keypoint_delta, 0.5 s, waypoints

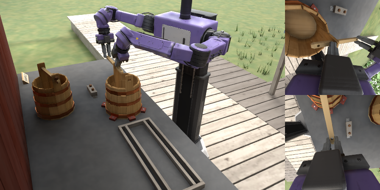R -197 565 1355, 9 98 -19, -89 0 -45, 15. L -121 549 1202, -23 85 47, -37 -52 77, 0. Base. Camera 1595, 1 52 85, 100 -1 0

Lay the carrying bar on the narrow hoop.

R532501438486499492514499506 L500500500499500501499500501 B500500500
